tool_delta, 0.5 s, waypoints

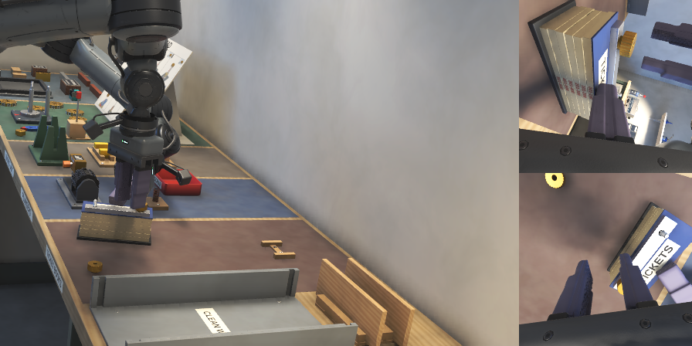R -164 475 1358, 1 100 0, -74 0 67, 34. L -197 510 1445, -24 33 -91, -8 -94 -32, 0. Base. Camera 577, 4 28 96, 99 -15 0

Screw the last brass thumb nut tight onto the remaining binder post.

R591458508500501457500 L499497501501500500500 B500500500
